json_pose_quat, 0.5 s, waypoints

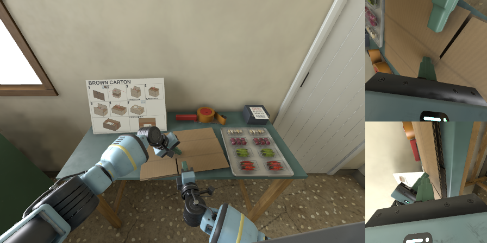R 501 -78 37, 98 0 -19, -19 -1 -98, 0. L 582 -63 27, 16 -57 -80, -19 78 -59, 0. Base. Head -9 40. Camera 115 -12 618, 76 -11 -64, -15 -99 0
{"right": {"position": [0.501, -0.078, 0.037], "rotation": [0.447, -0.549, 0.544, -0.451], "gripper": 0.000}, "left": {"position": [0.582, -0.063, 0.027], "rotation": [0.046, -0.116, 0.943, -0.309], "gripper": 0.000}, "base": [0.000, 0.000, 0.000], "head": [-0.149, 0.701]}

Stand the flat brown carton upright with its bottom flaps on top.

{"right": {"position": [0.501, -0.079, 0.032], "rotation": [0.441, -0.553, 0.550, -0.444]}, "left": {"position": [0.580, -0.063, 0.022], "rotation": [0.042, -0.116, 0.944, -0.306]}}
